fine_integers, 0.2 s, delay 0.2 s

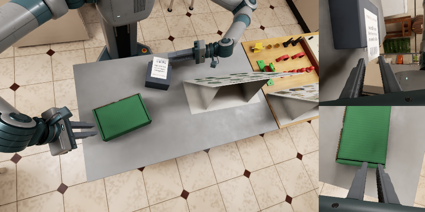R 607 -358 146, 3 42 -91, 100 -4 1, 20. L 405 96 87, -36 -86 -37, -14 -34 93, 30. Base. Camera 758 -247 769, -20 25 -95, 43 89 14
60667,-35786,14626,-20219,-19496,-4618,2000,40468,9601,8682,19246,-3864,-2607,2964,0,0,0

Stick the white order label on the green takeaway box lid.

60643,-35784,14644,-20214,-19495,-4633,2000,39636,7926,7823,19248,-3884,-2620,0,-4,-2,-1
